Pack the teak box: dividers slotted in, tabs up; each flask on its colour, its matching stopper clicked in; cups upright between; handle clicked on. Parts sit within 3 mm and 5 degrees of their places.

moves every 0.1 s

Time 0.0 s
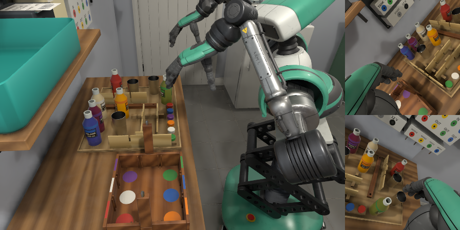C536 R511586485500600499404500528096t515488623i521606624m504606625r487607622l472604602e574561552 L511583398501600500596499472096t515512623i521394624m504394625r487393622l472396602e566591336

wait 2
Li501500500r500511501l500502501
Li502500500m501500500r500542494l502524507
Lm502500500r502564467l506554496
Li502500500m502500500r503553448l507562468
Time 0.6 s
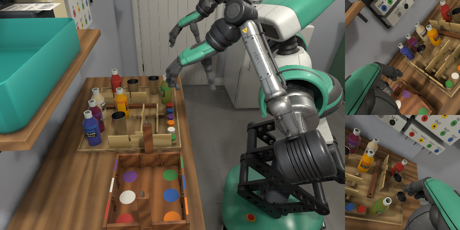C536 R511586485500600499404500528096t515488623i521606624m504606625r487607622l472604602e574561552 L511583398501600500596499472096t515512623i523395624m505394625r488435615l474421609e566591336

Lr502526452l504540454
Ll502514464
Lr500500492
Lr500499497l501500497
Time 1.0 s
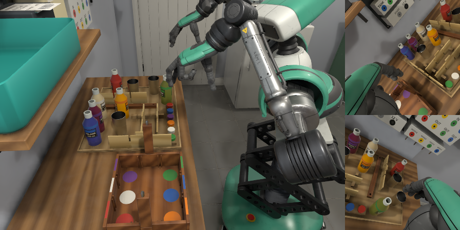C536 R511586485500600499404500528096t515488623i521606624m504606625r487607622l472604602e574561552 L511583398501600500596499472096t515512623i524395624m506394625r490461567l478462564e566591336

Ll501500498 B502496502
Ll501500498 B509486507
R500500502 B517473514
Ll500500498 B524462519
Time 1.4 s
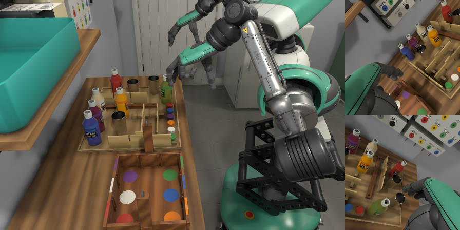C536 R509585488499600500403499526096t515488623i521606624m504606625r487607622l472604602e570561557 L511583400500600500597500474096t515512623i524395624m506394625r490460566l479462562e566591341

B529455523
B531452524
Ll500499499 B529455524
B525461520
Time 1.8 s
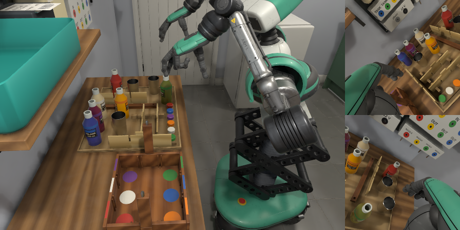C536 R499586504500600499402500519096t515488623i521606624m504606625r487607622l472604602e556561576 L507583417501600500598499481096t515512623i524395624m506394625r490460566l479462560e567591360

B519471515
B510483509
hold
hold
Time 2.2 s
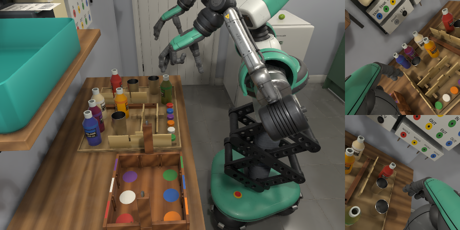C536 R494586510500600499401500516096t515488623i521606624m504606625r487607622l472604602e549561583 L505583423501600499599499484096t515512623i524395624m506394625r490459566l478461560e567591368

hold
hold
hold
L500499502
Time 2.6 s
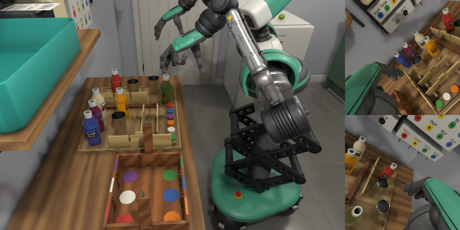C536 R495586509500600499401500516096t515488623i521606624m504606625r487607622l472604602e550561583 L506584422501600500599499484096t515512623i524395624m506394625r490459566l478461560e567591367

hold
hold
hold
hold
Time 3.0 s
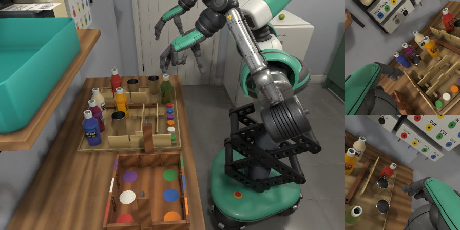C536 R495586509500600499401500516096t515488623i521606624m504606625r487607622l472604602e550561583 L506583422501600500599499484096t515512623i524395624m506394625r490459566l478461560e567591367

R501497500 L501497500
R502489500500500501500e498498499 L502489500500500501500e505489499
R503479499e497493498 L503480499e509478499
R503473499e499486496 L504474500e513468498
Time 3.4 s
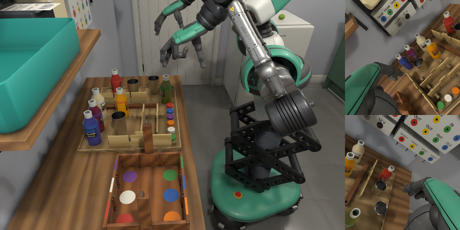C536 R496579509499600499401499516096t515488623i521606624m504606625r487607622l472604602e549560582 L507577422500600500599500484096t515512623i524395624m506394625r490459566l478461560e569586367

R502474500e501483496 L502474500e515464499
R500478501e502484497 L500477500e513467499
R498483501e502484498 L498481500e512471499
R497486500e503484498 L497485501e511472499
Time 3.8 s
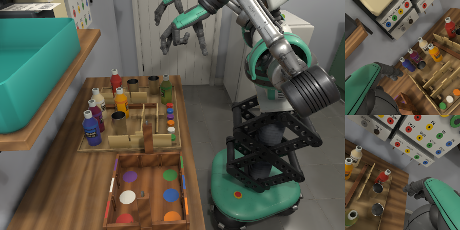C536 R496570509499600499401499516096t515488623i521606624m504606625r487607622l472604602e550552581 L507567422500600500599500484096t515512623i524395624m506394625r490459566l478461560e575571367

R498492500500500499500e502489499 L497491501e508479498
R499499500e499498500 L498498501500500499500
L499501500
hold
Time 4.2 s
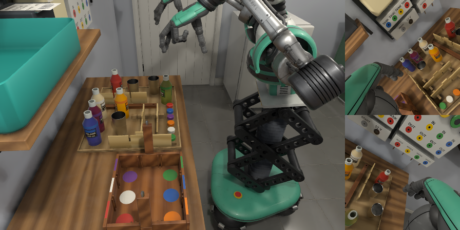C536 R495570509500600499401500516096t515488623i521606624m504606625r487607622l472604602e550550581 L506567422501600500599499484096t515512623i524395624m506394625r490459566l478461560e578565367

hold
hold
L496493505500503501500t500496501i500507501m500504500
L490490511500505501500t500490501i500513501m500510500
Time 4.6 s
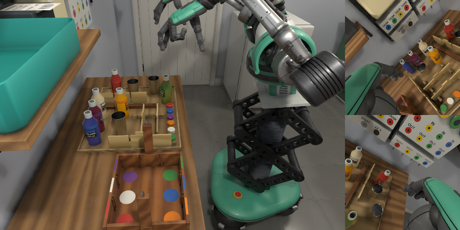C536 R495569509500600499401500516096t515488623i521606624m504606625r487607622l472604602e550550581 L505565423501600500598499481096t515510624i524399625m506396625r490459566l478461560e578563367

R500499501 L484492516500508501500t500489501i500514501m500512500
L481498519501510501500t500500501i500500501m500498500
L483508516501510502500t500509499i500490500m500491500
L487517512501511502500t500499500i500496500m500503500
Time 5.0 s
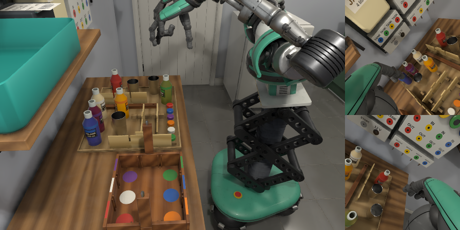C536 R495569509500600499401500516096t515488623i521606624m504606625r487607622l472604602e550550581 L497566430499600500595501468096t515509624i524399626m506396626r490459566l478461560e578553370

L491527507501513502500t500487500i500509499m500511500
L493533504501515502500t500486501i500509500m500511500
L494536501501517502500t500489500i500504498m500510500
L493537499501519502500t500489500i500504499m500512500
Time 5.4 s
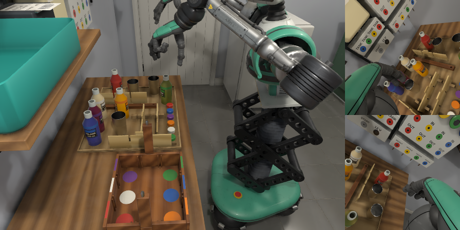C536 R495569509500600499401500516096t515488623i521606624m504606625r487607622l472604602e550550581 L494581432497600502584504446069t515494625i524409626m506411626r490459566l478461560e574565367

L493537497502519502500t500489500i500509500m500512500
L491535494502519502500t500490500i500511500m500512500
L488533490501519502500t500490500i500510500m500512500
L486530488501518502500t500491500i500511500m500512500
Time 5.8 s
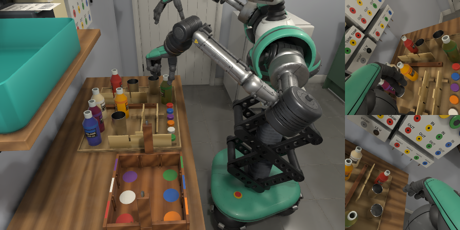C536 R495569509500600499401500516096t515488623i521606624m504606625r487607622l472604602e550550581 L489596429495600505565507425043t515481625i524421626m506426626r490459566l478461560e570585367

L486525489501517502500t500491500i500512500m500506500
L486521489501515501500t500497500i500511500m500506500
L485520487501514501500t500497500m500506500e494500502
L482524486501515501500t500496500i500506500
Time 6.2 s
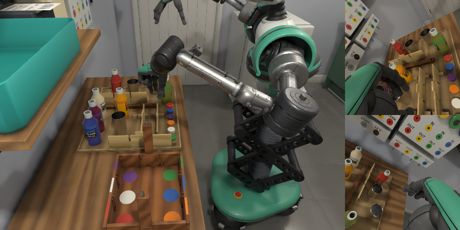C536 R495569509500600499401500516096t515488623i521606624m504606625r487607622l472604602e550550581 L483606423495599509546510412027t515476625i524433626m506435626r490459566l478461560e569585367

L479529488502518501500t500495500i500507500m500506500
L478534488502519501500t500494500
L478536488501519501500t500494500
L480536490501517501500t500493498i499504498m500504498l501500499
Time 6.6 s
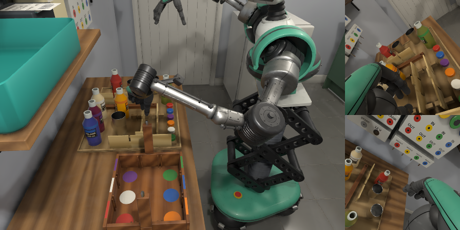C536 R495569509500600499401500516096t515488623i521606624m504606625r487607622l472604602e550550581 L474621418497599513520513403014t515469625i524439626m506439626r490459566l478461560e556600375

L483534492501515501500t500498500i500500499m500500499l501500500
L487530494501511501500i500499500m500499500
L492522497500508501500
L497511498
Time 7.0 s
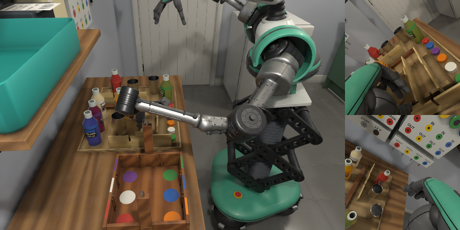C536 R495569509500600499401500516096t515488623i521606624m504606625r487607622l472604602e550550581 L469632416499599515505515401013t515468625i524439625m506439625r490459566l479461560e548606382

L500503499
hold
hold
hold
hold
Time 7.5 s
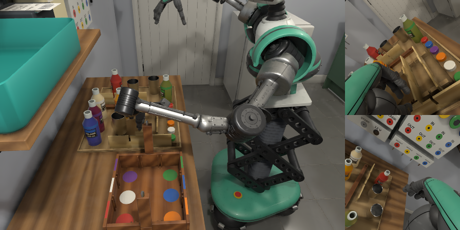C536 R495569509500600499401500516096t515488623i521606624m504606625r487607622l472604602e550550581 L469633416498599515505515401014t515468625i524439625m506439625r490459566l479461560e548606382

L500499500e500494497
Le501486492
L500499500e501483491
Le503482491
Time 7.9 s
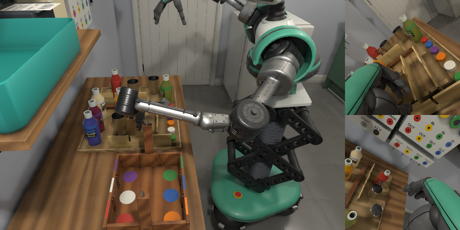C536 R495569509500600499401500516096t515488623i521606624m504606625r487607622l472604602e550550581 L469633416499599514505514401014t515468625i524439625m506439625r490459566l479461560e549602380

Le501483493
L500499500e501483494
Le501484495
Le501485496
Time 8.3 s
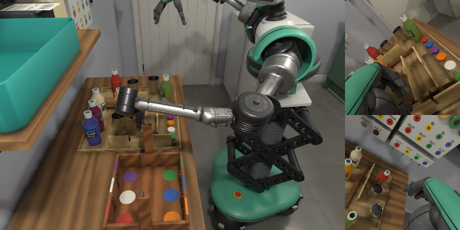C536 R495569509500600499401500516096t515488623i521606624m504606625r487607622l472604602e550550581 L469632416498599514505514401014t515468625i524439625m506439625r490459566l479461560e549594377

Le500486497
Le499488498
Le500488498
hold
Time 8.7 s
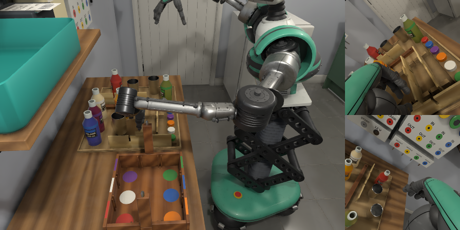C536 R495569509500600499401500516096t515488623i521606624m504606625r487607622l472604602e550550581 L469632416498599514505514401014t515468625i524439625m506439625r490459566l479461560e550589376

hold
hold
L500507500500501499500
L500515501
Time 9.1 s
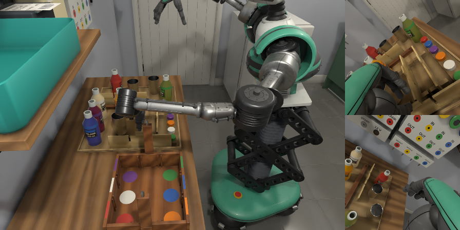C536 R495569509500600499401500516096t515488623i521606624m504606625r487607622l472604602e550550581 L469634416499599515504515401014t515468625i524439625m506439625r490459566l479461560e549589376

L499519501
L499518500t500496500i500503500m500503500
L500515500t500494500i500505500m500505500e498502501
L501511500t500494500i500505500e499499500
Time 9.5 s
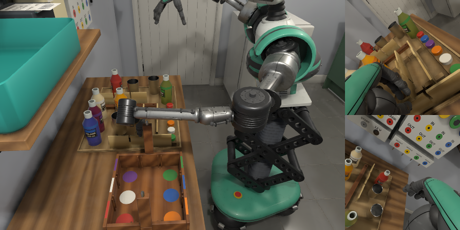C536 R495569509500600499401500516096t515488623i521606624m504606625r487607622l472604602e550550581 L469642416500599515504515401007t515464625i524442626m506442625r490459566l479461560e548590377

L500506500t500494500i500506500m500505500
Lt500494500i500506500m500505500
Lt500497499i500502499m500501499
Lt502479491i498509495m500508495r500500499l500500499
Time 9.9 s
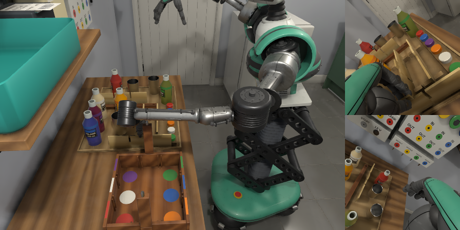C536 R495569509500600499401500516096t515488623i521606624m504606625r487607622l472604602e550550581 L469643416499599515504515401002t515462626i524445626m506445626r490459566l479461560e548590377

Lt505461478i495518490m499516489r500500497l500500497
Lt508451466i494525487m498523485
Lt508453467i493524487r500500497
Li491522488m499524485r500500497l501499497
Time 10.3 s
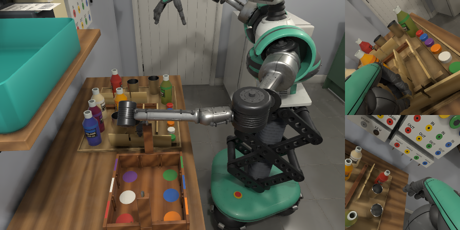C536 R495569509500600499401500516096t515488623i521606624m504606625r487607622l472604602e550550581 L469643416499599515504515401000t514458624i524446625m506445625r490460563l479461557e548590377

Lt509454468i493524487
Lr500500497
L501493500r500499497l500500498
L501482500
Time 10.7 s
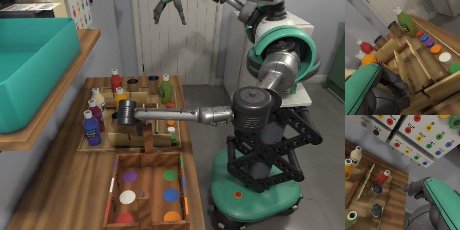C536 R495569509500600499401500516096t515488623i521606624m504606625r487607622l472604602e550550581 L469641416499599515504515401000t514458624i525446625m506445625r490459559l479460554e549590377

L502471497500497500500r500499497l500500498
L503464492500490500500
L504463487500485500500
L505465483500482500500r500499499l500499499
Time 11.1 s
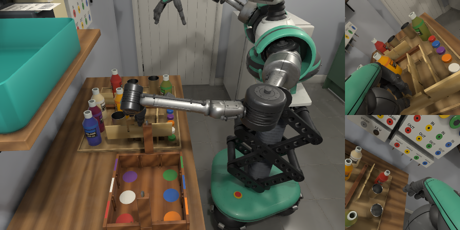C536 R495569509500600499401500516096t515488623i521606624m504606625r487607622l472604602e550550581 L470626412497599514520514403000t514458624i525446625m506445625r490459557l479460552e554586373

L503468481500481499500
L500472481499482499500
L496475482499482500500
L493478482500482500500
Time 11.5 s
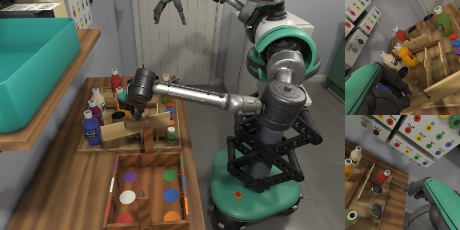C536 R495569509500600499401500516096t515488623i521606624m504606625r487607622l472604602e550550581 L470615404494599512546513412000t514458624i525446625m506445625r490458557l478459552e562582369

L491481480500482499500
L488484479500481500500
L487488478499481500500
L488490477499481500500
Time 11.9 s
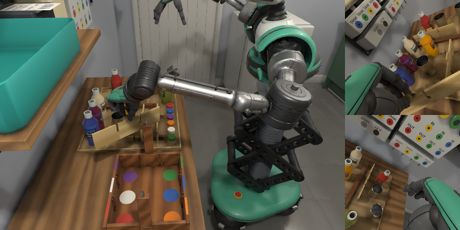C536 R495569509500600499401500516096t515488623i521606624m504606625r487607622l472604602e550550581 L465609396492599510566512426000t514458624i525446625m506445625r490458557l478459552e564581368

L489491476500481499500t510455468i493525486r499499499l500499499
L490492475500481500500
L491494474499481500500
L492496473499481499500
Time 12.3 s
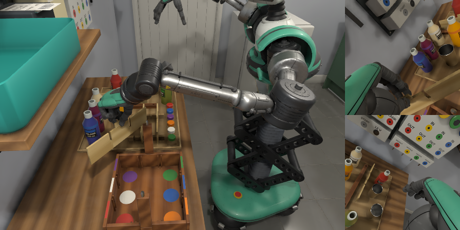C536 R495569509500600499401500516096t515488623i521606624m504606625r487607622l472604602e550550581 L461606385491599507585512448000t515458624i524446625m506445625r489457556l478458551e566580368

L494499474499482499500
L496501475500483500500
L499503476500485500500
L503506478499486500500
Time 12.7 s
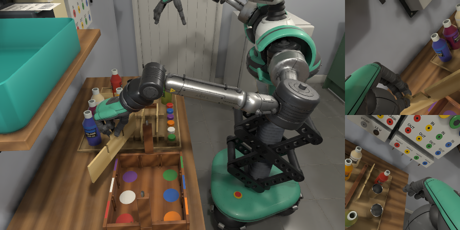C536 R495569509500600499401500516096t515488623i521606624m504606625r487607622l472604602e550550581 L459607372490599504596510473000t515458624i524446625m506445625r489457556l478458551e568580367

L507509481499486500500
L510512483500486500500
L514516483500485499500
L519519484500484499500
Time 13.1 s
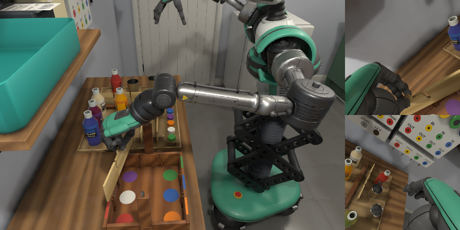C536 R495569509500600499401500516096t515488623i521606624m504606625r487607622l472604602e550550581 L463612365490600502599510492000t515458624i524446625m506445625r489457556l478458551e575578365

L521521487500485499500e525498495
L520520491500487500500
L515518494500491500500
L510516496
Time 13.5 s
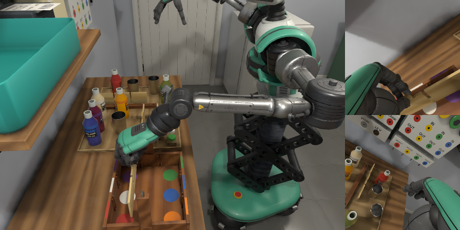C536 R495569509500600499401500516096t515488623i521606624m504606625r487607622l472604602e550550581 L472622361491600500599509512000t515458624i524446625m506445625r489457556l478458551e585577364

L505511499
L502505500
hold
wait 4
L500498500
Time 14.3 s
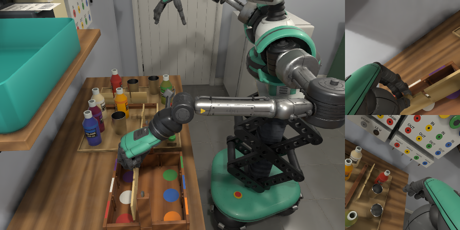C536 R495569509500600499401500516096t515488623i521606624m504606625r487607622l472604602e550550581 L473624361491600500599509512000t515458624i524446625m506445625r489457556l478458551e586577364

Lt510455469i494526485
hold
hold
L500503501499501500500
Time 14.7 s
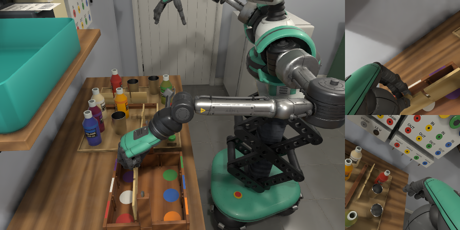C536 R495569509500600499401500516096t515488623i521606624m504606625r487607622l472604602e550550581 L473623361491600500599509512000t515458624i523446625m506445625r489457556l478458551e586577364

L499505502
L499504501499501500500
hold
hold
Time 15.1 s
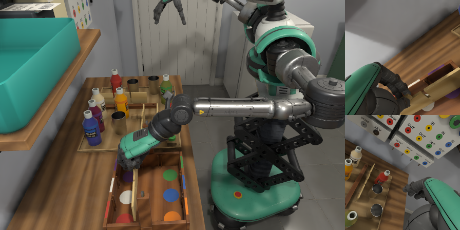C536 R495569509500600499401500516096t515488623i521606624m504606625r487607622l472604602e550550581 L473625361491600498599509510000t515458624i523445625m506445625r489457556l478458551e586577364

hold
L501499500501503500500
L500499500501505500500
L500499500
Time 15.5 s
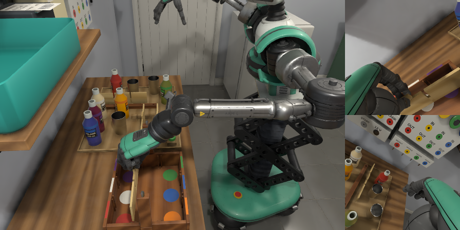C536 R495569509500600499401500516096t515488623i521606624m504606625r487607622l472604602e550550581 L473625361491600500599509506000t515458624i523445625m506445625r489457556l478458551e586577364

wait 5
L501500500
hold
hold
L500500500
hold
hold
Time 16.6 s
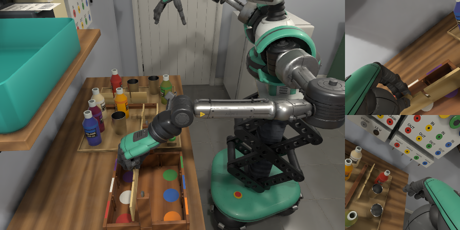C536 R495569509500600499401500516096t515488623i521606624m504606625r487607622l472604602e550550581 L473625361491600500599509506000t515458624i523445625m506445625r489457556l478458551e586577364

L500502500
L500504500
L501505500
L501505500
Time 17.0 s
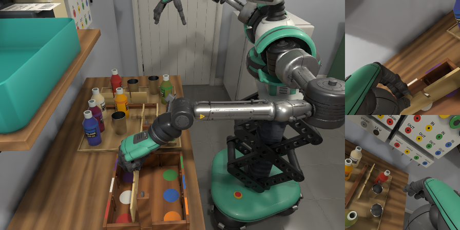C536 R495569509500600499401500516096t515488623i521606624m504606625r487607622l472604602e550550581 L473627361491600500599509506000t515458624i523445625m506445625r489457556l478458551e586577364

L500505500
L500504500
hold
hold
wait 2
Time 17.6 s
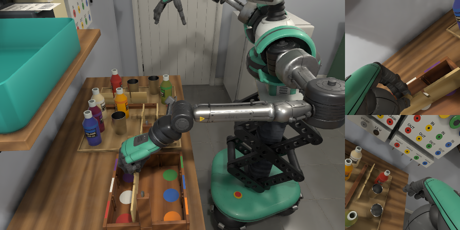C536 R495569509500600499401500516096t515488623i521606624m504606625r487607622l472604602e550550581 L473629361491600500599509506000t515458624i523445625m506445625r489457556l478458551e586577364

L500505500
L500511500
L500515501
L500515500
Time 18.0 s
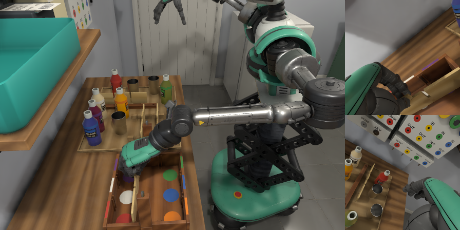C536 R495569509500600499401500516096t515488623i521606624m504606625r487607622l472604602e550550581 L473632361491600500599509506000t515458624i523445625m506445625r489457556l478458551e585577364

L500515500
L500514500
L500514500
L500511500t507464479i496521489m499518489
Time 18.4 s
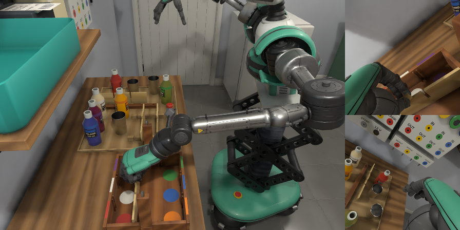C536 R495569509500600499401500516096t515488623i521606624m504606625r487607622l472604602e550550581 L473639361491600500599509506000t515458624i523445625m506445625r489457556l478458551e584577364

L501507500t502487495i499507497m500507497
Lt500501500i500499500m500499500
Lt500501500i500499500
Lt500501500i500498500m499498500
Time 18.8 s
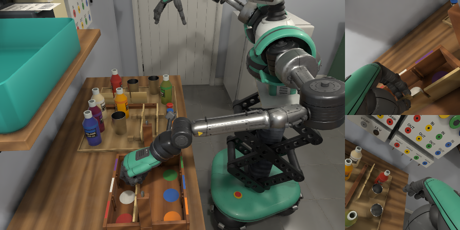C536 R495569509500600499401500516096t515488623i521606624m504606625r487607622l472604602e550550581 L473641361491600500599509506002t515461624i523444625m506444625r489457556l478458551e584577364

Lt500501500i500498500m500498500
Lt500506499i500494500m500494500r500501501l500501501
Lt500508499i500494500m500494500r500501502l501503503
Lt500506500i500496500m500496500r500502506l501503504
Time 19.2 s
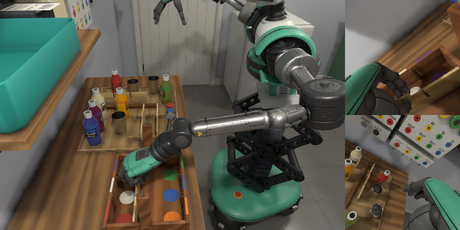C536 R495569509500600499401500516096t515488623i521606624m504606625r487607622l472604602e550550581 L473641361491600500599509506009t515464624i523440625m506440625r490458556l478458551e584577364

Lt500502501i500501500m501500500r500501504l500501504
Li500502500m501502500l501500503
Lr501502503
Lr501502504l501500502
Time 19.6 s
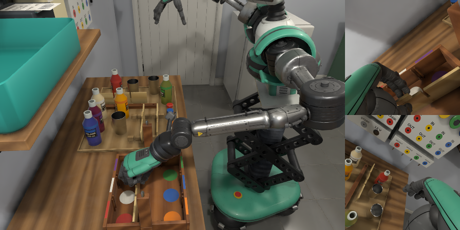C536 R495569509500600499401500516096t515488623i521606624m504606625r487607622l472604602e550550581 L473641361491600500599509506014t515468625i523439625m506439625r490459561l478460556e584577364

hold
Lr500500502l500500502
Ll500500502
Lr499499501
